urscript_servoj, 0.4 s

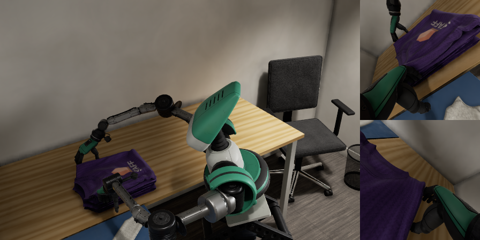R joints -54 140 46 59 140 -38 -32, 725 -306 71, 4 1 -100, 88 48 4, 70, tips 15 4 124, 23 89 125, 4 89 125, -13 90 122, -28 92 108. L joints 105 34 -90 93 91 -56 -4, 570 6 68, -1 6 -100, -47 88 6, 71, tips 15 -4 125, 21 -89 125, 4 -90 126, -12 -90 122, -27 -92 108. Torso joints 145. Base. Camera 299 1257 1209, -3 -86 -50, -100 6 -4
servoj([-0.9421, 2.4410, 0.8039, 1.0297, 2.4510, -0.6676, -0.5647]) # right
rq_move(68) # right
set_thumb([0.015, 0.004, 0.124]) # right
set_index([0.023, 0.089, 0.125]) # right
set_middle([0.004, 0.089, 0.125]) # right
set_ring([-0.013, 0.090, 0.122]) # right
set_little([-0.028, 0.092, 0.108]) # right
servoj([1.8254, 0.5919, -1.5649, 1.6204, 1.5896, -0.9858, -0.0702]) # left
rq_move(68) # left
set_thumb([0.015, -0.004, 0.125]) # left
set_index([0.021, -0.089, 0.125]) # left
set_middle([0.004, -0.090, 0.126]) # left
set_ring([-0.012, -0.090, 0.122]) # left
set_little([-0.027, -0.092, 0.108]) # left
set_torso([0.145])
set_base([0.000, 0.000, 0.0000])

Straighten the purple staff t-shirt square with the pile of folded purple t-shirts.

servoj([-0.9169, 2.4412, 0.7821, 1.0749, 2.4323, -0.6473, -0.5261]) # right
rq_move(69) # right
set_index([0.021, 0.090, 0.125]) # right
set_little([-0.027, 0.092, 0.109]) # right
servoj([1.8252, 0.5685, -1.5623, 1.5980, 1.5888, -0.9886, -0.0691]) # left
rq_move(69) # left
set_index([0.021, -0.090, 0.125]) # left
set_middle([0.003, -0.090, 0.126]) # left
set_little([-0.028, -0.091, 0.109]) # left
set_base([0.000, 0.000, -0.0001])
